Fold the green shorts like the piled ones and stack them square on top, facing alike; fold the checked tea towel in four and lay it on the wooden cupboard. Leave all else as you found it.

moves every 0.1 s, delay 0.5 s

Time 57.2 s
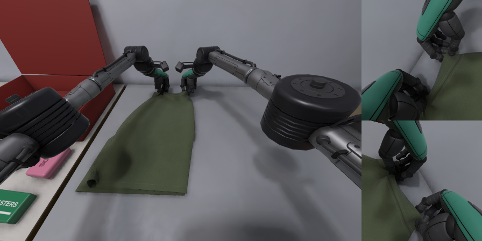C545 R508593387504600493452508587000t518546620i530557624m504559625r487555622l472556609e547536291 L478594388496600494449492415000t516451619i524442625m503443624r487446622l472444610e442542292 E500527

Rt506529483m502486494r500499500l500499500
Ri499476490
Rr500499500
R502505500t507529482l500499500 L498505500
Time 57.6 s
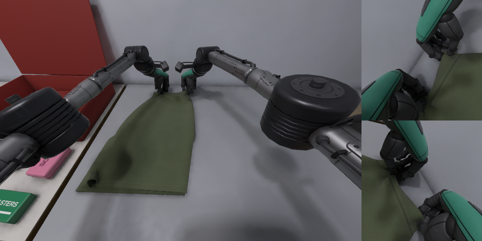C545 R508592387503600493452508587000t515547620i524559625m502558625r487554622l472555609e547536291 L478594388496600494449493415000t515451619i523442625m504443625r487448621l473446610e442542292 E500527

R502498500i497475489m503485493r500499500 L498498500498500501500
R502490499 L499490499i496524489
R502483498r500499500 L499483498r500501500
R501479496501499500500t506530481l500499500 L499479496501499500500
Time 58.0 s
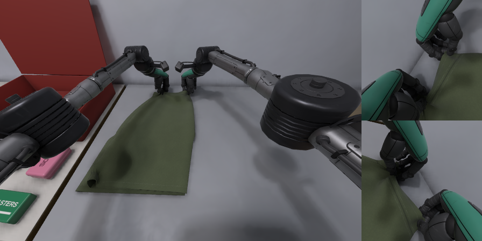C545 R508592387504600493452508587000t514547620i522559625m502558626r487553622l472554609e547536291 L478594388496600494449493415000t515451619i523442625m504443625r487448621l473446610e442542292 E500527

R500480495502499501500 L499478494502499499500l500501500
R501482494503500502500 L499480493503500498500t506473483
R501483493504500503500 L499482492504500497500
R501486492504500503500 L499484492504500497500
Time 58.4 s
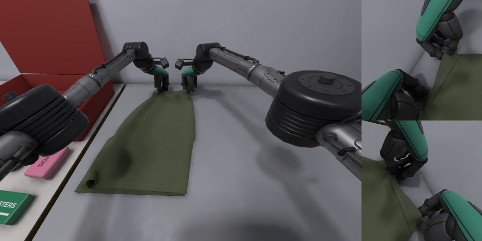C545 R509588386504600492452509587000t515547620i524559626m505559626r487552622l472554609e550534291 L478590387495600492449491415000t515451619i523441625m504443625r487448621l473446610e441540291 E500527

R500491494 L499490494
R500497497501500501500
L500500500500500500500i497525489
hold
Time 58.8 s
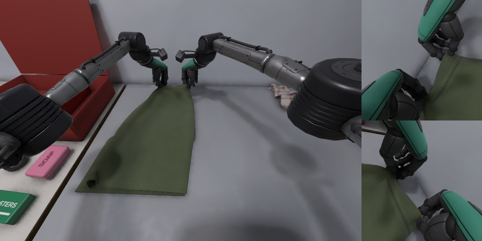C545 R509580383502600498451503587000t515547620i524559626m505559626r487551622l472553609e561529291 L478581385498600497449497414000t515451619i523441626m504442626r487448621l473447610e432541290 E500527

Lt506473483i497526488m501514493
Lr500501500
hold
R500497498 L500497498
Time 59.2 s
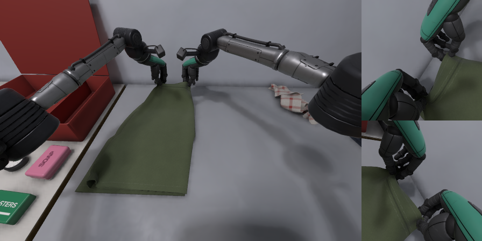C545 R509578383500600500451500587000t515547620i524559626m505559626r487551622l472553609e565528290 L477579384499600499449499414000t515450619i522441626m504442626r487448621l473447610e428542290 E500527

R500492495501500501500 L500492495501500499500
R500485491502500502500e516488496 L499485491503500499500
R500481487503500502500 L498481486504501498500
R500478483503500502500 L498478483504501498500e475498492
R500478480504500502500 L498478480504500497500
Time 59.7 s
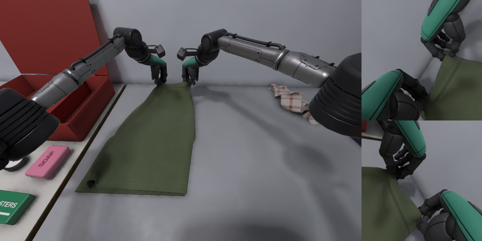C545 R509578382500600499451501587000t515547620i524559626m505559626r487551622l472553609e565528290 L478578384499600499449499414000t515450619i523441626m504442626r487449622l473447610e428542290 E500527

R500479478504500503500 L499479478504500497500
R499482476503500503500 L499483475503500498500
R499484475502500502500m500484492 L499485474503500498500t506473483
R499486473502500501500 L498486473502500498500
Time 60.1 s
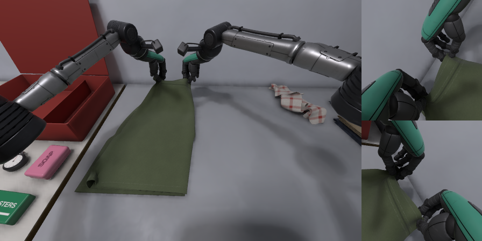C545 R508571378498600504451496587000t515547620i524559626m505559626r487551622l472553609e573522288 L477571379502600504449504414000t515450619i523441626m504442626r487449622l473447610e420542287 E500527

R499486471502500502500 L498487471502501498500
R498488469502499502500e519489487 L498488469502501499500
R498490469502499502500 L499491469502500499500l500501500
R498493470 L499493471502500499500
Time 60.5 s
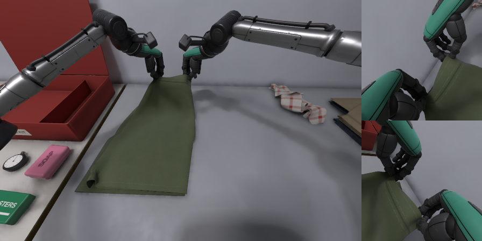C545 R508563368495599509452489587000t515548620i524559626m505559626r487551622l472553609e583518283 L477563370505599510449511415000t515450619i523441626m504442626r487449622l473447610e409542283 E500527

R499496474501500501500 L499496474501500499500
R499497480 L499497479500500499500
R500498486 L499498486500500499500
hold
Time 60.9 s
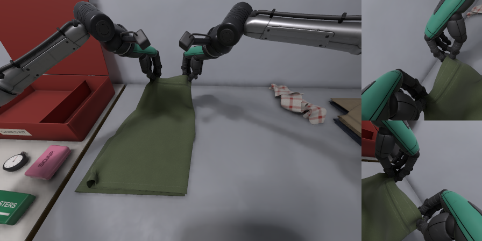C545 R507558357492599514452485586000t515548620i524559626m505559626r487551622l472553609e591514278 L476559358507599514449516415000t515450619i523441626m504442626r487449622l473447610e401543277 E500527

hold
hold
hold
L500500499
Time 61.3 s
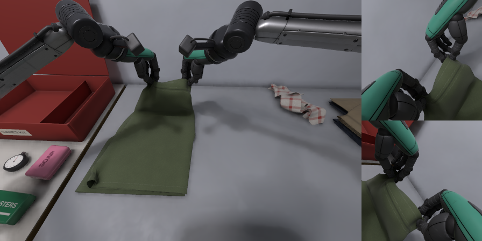C545 R507557348492599515452483586000t515548620i524559626m505559626r487551622l472553609e596514275 L476557349509598515449518416000t515450619i523441626m504442626r487449622l473448610e396544273 E500527

B495500500
B482500500
B466500500
B453500499
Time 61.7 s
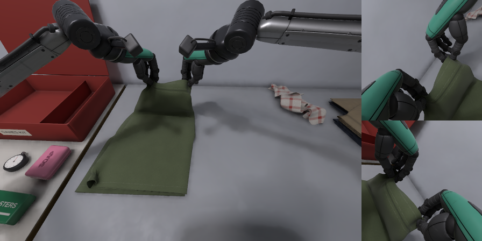C545 R507557348492599515452483586000t515548620i524559626m505559626r487551622l472553609e596514275 L476557349509598515449518416000t515450619i523441626m504442626r487449622l473448610e396544273 E500527

B445500499
B441500499
R500501500 B443500499
B451500499
B463500500
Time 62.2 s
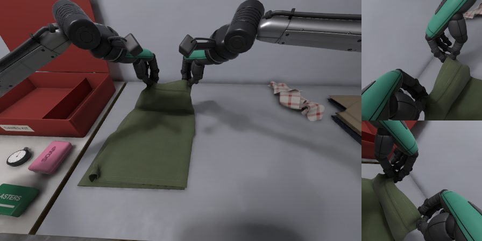C546 R507557347492599514452484586000t515548620i524559626m505559626r487551622l472553609e596513271 L476558349509599514449517416000t515450619i523441626m504442626r487449622l473448610e396543269 E500527

B478500500
hold
hold
hold
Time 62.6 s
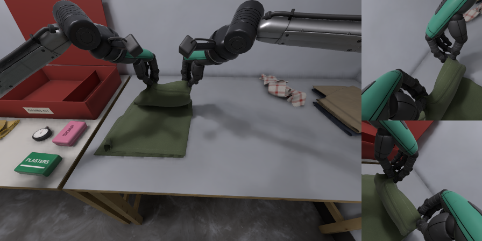C545 R507557348492599515452483586000t515548620i524559626m505559626r487551622l472553609e596514273 L476557349509598515449518416000t515450619i523441626m504442626r487449622l473448610e396544271 E500527

hold
hold
hold
hold
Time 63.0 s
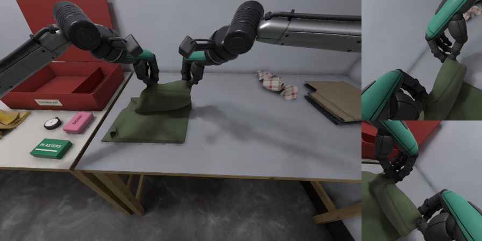C545 R507557348492599515452483586000t515547620i524559626m505559626r487551622l472553609e596514275 L476558349509598515449518416000t515450619i523441626m504442626r487449622l473448610e396544273 E500527

hold
hold
hold
B499500500
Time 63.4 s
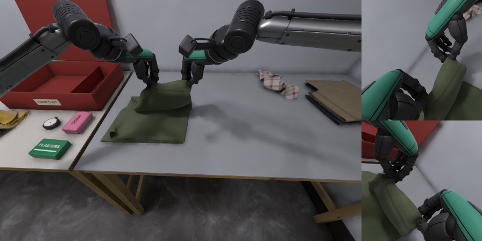C545 R507557348492599515452483586000t515548620i524559626m505559626r487551622l472553609e596514275 L476557349509598515449518416000t515450619i523441626m504442626r487449622l473448610e396544273 E500527

B490500500
B477500500
B468500499
B470500499
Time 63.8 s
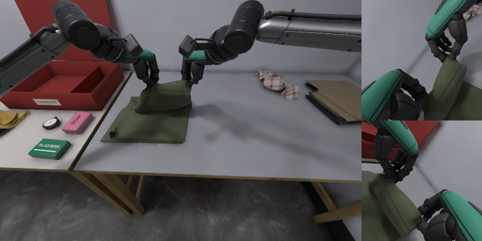C545 R507557348492599515452483586000t515548620i524559626m505559626r487551622l472553609e596514275 L476558349509598515449517416000t515450619i523441626m504442626r487449622l473448610e396544273 E500527

B481500500
hold
hold
hold
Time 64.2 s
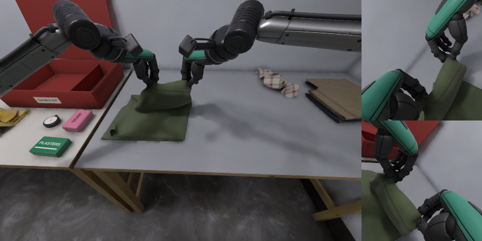C545 R507557348492599514452484586000t515548620i524559626m505559626r487551622l472553609e596513275 L476558349509599515449517416000t515450619i523441626m504442626r487449622l473448610e396544273 E500527

hold
hold
hold
hold
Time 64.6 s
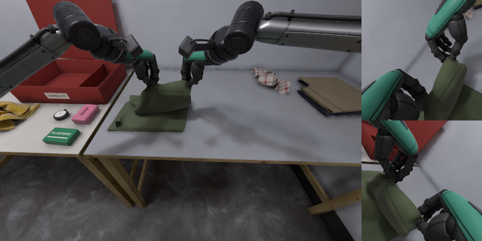C545 R507557348492599515452483586000t515547620i524559626m505559626r487551622l472553609e596514275 L476558349509598515449518416000t515450619i523441626m504442626r487449622l473448610e396544274 E500527

hold
hold
hold
hold
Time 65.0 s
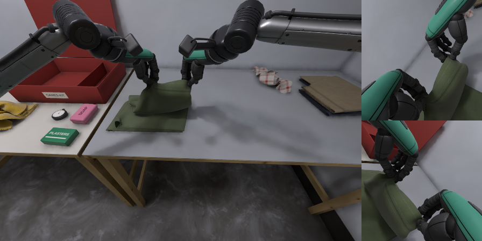C545 R507557348492599515452483586000t515548620i524559626m505559626r487551622l472553609e596514276 L476557349509598515449518416000t515450619i523441626m504442626r487449622l473448610e396544274 E500527

R500500500 L500500500
R500502498 L500502498
R500504492501500501500 L500504493501500500500
R499507486 L499507487502500499500
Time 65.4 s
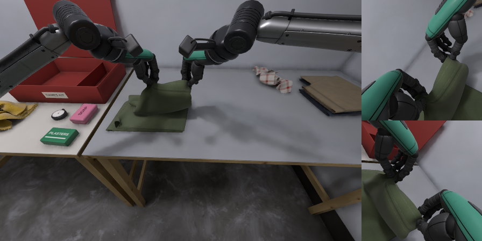C545 R507557348492599515452483586000t515548620i524559626m505559626r487551622l472553609e596514275 L476558349509598515449517416000t515450619i523441626m504442626r487449622l473448610e396544273 E500527

R499511481502500501500 L499510482
R499514477503500501500 L499514479502500498500
R499517475503499502500 L499518477502500498500
R499520474503499502500 L498520476503499498500
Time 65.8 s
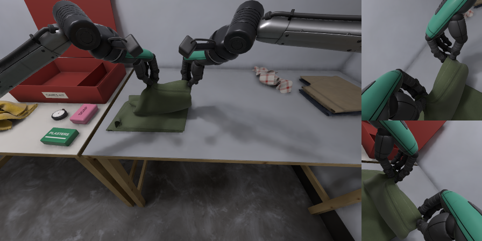C545 R507558347492599515452483586000t515548620i524559626m505559626r487551622l472553609e597514274 L476558349509598515449518416000t515450619i523441626m504442626r487449622l473448610e395544272 E500527

R499522474503500502500e509509494 L499520477503499498500
R499522475 L499522478503500499500
R499523476502499501500 L499523479502500499500
R500525478502499501500 L499525480502500498500
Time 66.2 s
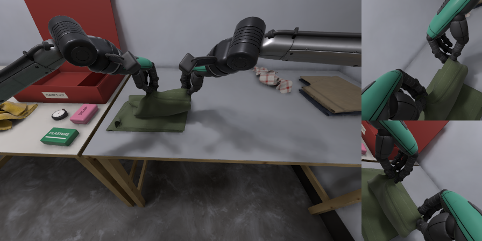C545 R506562339490598519452479585000t515548620i524559626m505559626r487551622l472553609e601517272 L475563341511598518450521416000t515450619i523441626m504442626r487449622l473448610e389547266 E500527

R500526479502500501500 L499525482502500498500
R500525480502500501500 L499525483502500499500
R500524482502500501500 L500523485
R500521486e502511499 L500521488501500499500
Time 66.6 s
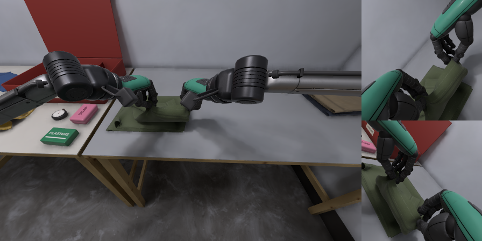C545 R506571329488597522453474584000t515548620i524559626m505559626r487551622l472553609e605521270 L475572332513597523451526417000t515450619i523441626m504442626r487449622l473448610e384550258 E500527

R500517490501500501500e502509499 L500517491
R500511493e502506499 L500512494
R501506496e502503499 L500506497501500500500
L500501499
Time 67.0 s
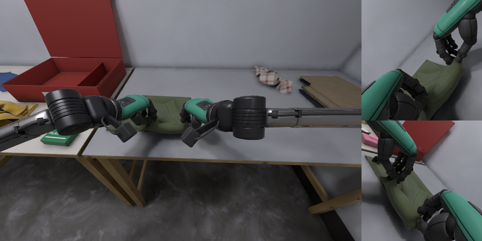C545 R506583321486595526453470583000t515548620i524560626m505559626r487551622l472553609e607528269 L475583324515596525452529418000t515450619i523441626m504442626r487449622l473448610e381552251 E500527

R500500500 Lt506473483
hold
hold
hold
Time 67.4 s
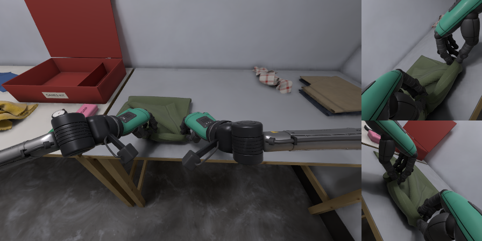C545 R506588318485595527453469583000t515548620i524560626m505559626r487551622l472553609e607531268 L475588321516595526452531418000t515450619i523441626m504442626r487449622l473448610e380553248 E500527

Li497527488
R500496502 L500496501r500501500
R500491505 L500491503
R500485508 L500485507t506472482
R500479511 L500479510e502492508
R499474515 L500475513
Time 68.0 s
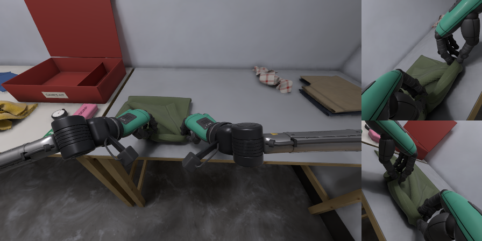C545 R506588318485595527453469583000t515548620i524560626m505559626r487551622l472553609e607531268 L475588321516595527452531418000t515450619i522440626m504442626r487449622l473448610e380553248 E500527

R499472518 L500472515m501515492
R500472519 L500472516
R500471521 L499471518
R500472521e495484502 L500471519500501500500
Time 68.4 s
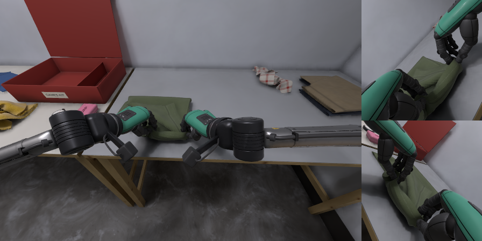C545 R506584320485595527453469583000t515548620i524560626m505559626r487551622l472553609e607528268 L475584323516595527452531418000t514450619i522440626m504442626r487450622l473448610e380552250 E500527

R500472521 L500472519
R501472522 L500473520
R501471523 L501472521e510491516
R502472524 L501473522e510490516
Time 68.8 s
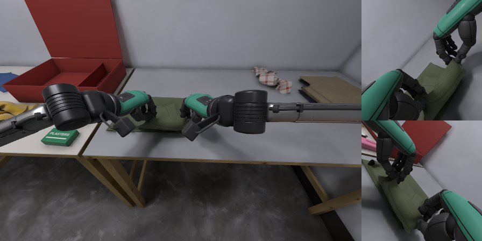C545 R506573328485595527453469583000t515548620i524560626m505559626r487551622l472553609e606523269 L475574330516595527452531418000t514450619i522440626m505442626r487450622l473448610e383550256 E500527

R502473525 L500473522
R501475525 L500476523
R501475526501501501500 L501476524
R502477527 L501477525
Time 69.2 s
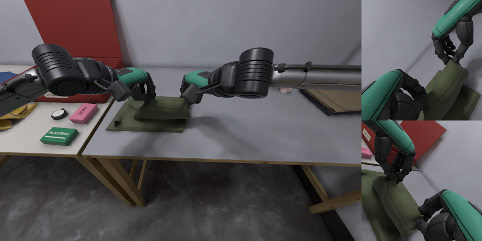C545 R506561336485595526453470583000t515548620i524559626m505559626r487551622l472553609e603517270 L475562338516595526451531418000t514450619i522440626m505442626r487450622l473448610e387547263 E500527

R502479527 L501479525
R502481529e486493509 L501481527
R502483532e483493510 L501483530
R502485536 L501485533
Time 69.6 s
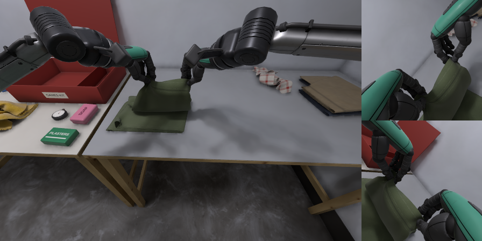C545 R506550348485595526453470583000t515548620i524559626m505559626r487551622l472553609e599513272 L475551349515595526451530418000t514450619i522440626m505442626r487450622l473448610e392544270 E500527

R502487539501500500500 L501486536501500499500
R502488538 L501487536
R502490533 L501489531
R501496520 L500495519
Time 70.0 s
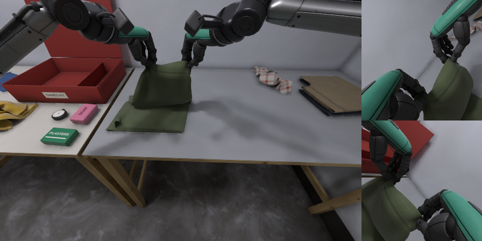C545 R507543359485595526453469583000t515548620i524560626m505559626r487551622l472553609e594511276 L475544359515595526451530418000t514450619i522440626m505442626r487450622l473448610e399540277 E500527

R500503506 L500503505
R499513492e507500497 L499514492
R499524482 L499525482
R499531476 L499531477e478515485
